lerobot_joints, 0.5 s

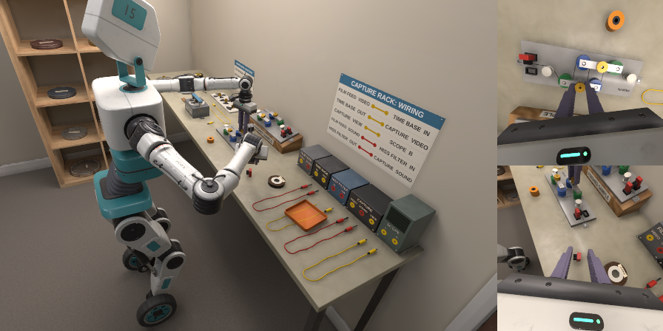R joints 55 73 -55 116 -85 56 -21, 478 -213 91, 35 55 -75, 84 -54 0, 37. L joints 84 7 -72 47 74 -99 55, 604 91 70, 0 0 -100, -29 96 0, 24. Torso joints 350. Base. Camera -96 -1124 818, 43 70 -57, 87 -49 7
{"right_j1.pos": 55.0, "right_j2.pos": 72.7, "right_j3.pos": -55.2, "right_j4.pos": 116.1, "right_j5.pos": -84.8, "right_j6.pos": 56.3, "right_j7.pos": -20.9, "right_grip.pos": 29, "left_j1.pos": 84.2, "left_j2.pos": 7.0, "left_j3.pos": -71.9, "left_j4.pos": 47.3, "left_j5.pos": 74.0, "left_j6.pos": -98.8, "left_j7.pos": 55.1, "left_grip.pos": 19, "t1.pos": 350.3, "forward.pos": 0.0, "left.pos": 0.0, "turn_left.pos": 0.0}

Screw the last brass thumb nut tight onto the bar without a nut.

{"right_j1.pos": 55.1, "right_j2.pos": 72.7, "right_j3.pos": -55.1, "right_j4.pos": 116.2, "right_j5.pos": -84.7, "right_j6.pos": 56.5, "right_j7.pos": -20.8, "right_grip.pos": 29, "left_j1.pos": 85.2, "left_j2.pos": 7.3, "left_j3.pos": -74.6, "left_j4.pos": 47.3, "left_j5.pos": 76.6, "left_j6.pos": -97.9, "left_j7.pos": -4.6, "left_grip.pos": 0, "t1.pos": 349.2, "forward.pos": -0.1, "left.pos": 0.0, "turn_left.pos": 0.0}
